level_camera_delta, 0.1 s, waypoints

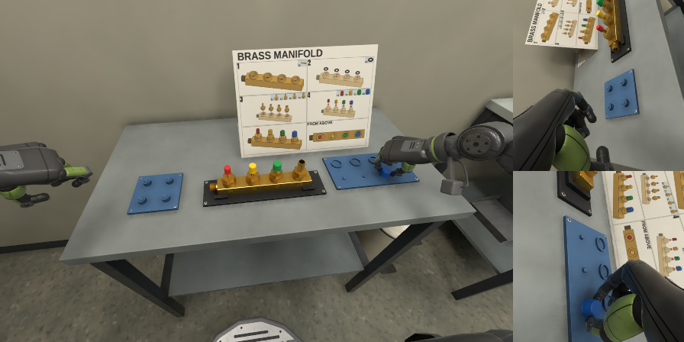R 366 438 407, 19 94 29, -84 0 54, 11, tips 15 28 124, 15 63 125, 6 44 72, -10 41 64, -21 39 58. L -368 324 246, -23 93 30, -80 -1 -61, 22, tips 17 -21 106, 17 -73 107, 6 -43 74, -10 -40 66, -21 -39 60. Base. Head -7 47. Camera 1346, 0 74 68, 100 0 0

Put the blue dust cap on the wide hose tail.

R500498500500500500489t501511497i502491498m500500497r500500497l501501498 L500500500500500499501t500500500i500500500m500500499r500499500l500500500 B500500500 E496498
